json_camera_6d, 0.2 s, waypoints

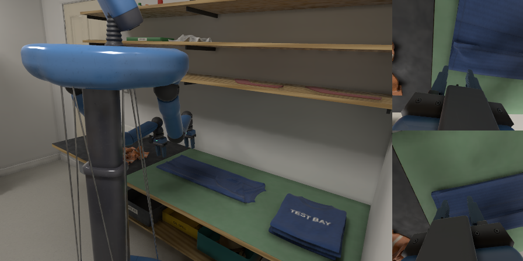R -44 112 1814, 9 94 32, 78 13 -61, 45. L -230 160 1695, 9 94 32, 79 13 -60, 44. Base. Camera 758, 4 -95 -30
{"right": {"position": [-0.044, 0.112, 1.814], "rotation": [0.617, -0.308, 0.724, 0.781, 0.131, -0.611], "gripper": 0.045}, "left": {"position": [-0.230, 0.160, 1.695], "rotation": [0.605, -0.306, 0.735, 0.791, 0.128, -0.598], "gripper": 0.044}, "base": [0.000, 0.000, 0.000]}

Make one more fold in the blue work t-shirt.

{"right": {"position": [-0.044, 0.112, 1.814], "rotation": [0.617, -0.308, 0.724, 0.781, 0.131, -0.610], "gripper": 0.045}, "left": {"position": [-0.223, 0.161, 1.692], "rotation": [0.612, -0.305, 0.729, 0.785, 0.130, -0.605], "gripper": 0.044}, "base": [0.001, 0.003, 0.011]}
